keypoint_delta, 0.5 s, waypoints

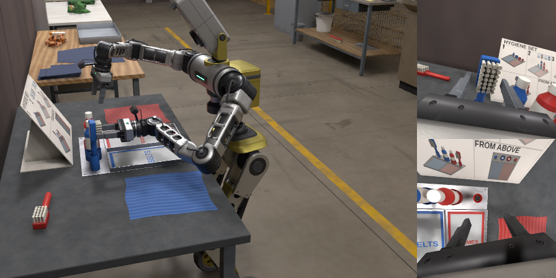R -472 637 1888, -26 96 5, -51 -19 84, 72. L -408 679 1600, -96 -1 -28, -28 0 96, 64. Base. Camera 1680, 0 40 91, 100 0 0

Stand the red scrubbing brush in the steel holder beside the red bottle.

R500500500 L572477505503542474522554481 B500500500
